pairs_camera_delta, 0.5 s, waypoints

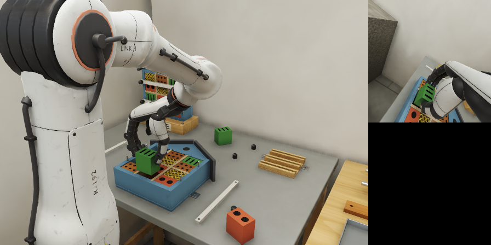R -105 88 894, -8 89 45, -81 -32 49, 51, tips 21 29 176, 33 101 178, 9 102 178, -14 60 80, -31 60 72. Base. Camera 1384, -2 -92 -39

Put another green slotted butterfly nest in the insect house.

position x=-1 y=+12 z=+5 rotation rx=+0.7 ry=+0.9 rz=-0.4 grip=-15 thumb thumb_x=+1 thumb_y=+15 thumb_z=-3 index index_x=-1 index_y=-8 index_z=-1 middle middle_x=+0 middle_y=-7 middle_z=-2 ring ring_x=+0 ring_y=+0 ring_z=+0 little little_x=+1 little_y=+0 little_z=+0 | base forward=-1 left=-1 turn_left=+0.0
